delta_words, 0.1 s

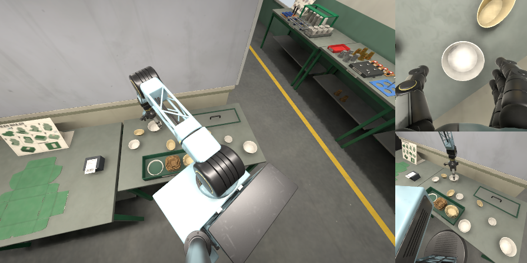R -408 1076 785, -1 100 0, -79 -1 61, 149, tips 0 -88 176, 30 85 178, 0 85 179, -30 85 178. Base. Camera 1184, 0 85 53, 100 0 0

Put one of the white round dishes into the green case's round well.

R left 4 down 8 away 4 tipaway 1 tipleft 1 close 1t500500500i500500500m500500500r500500500
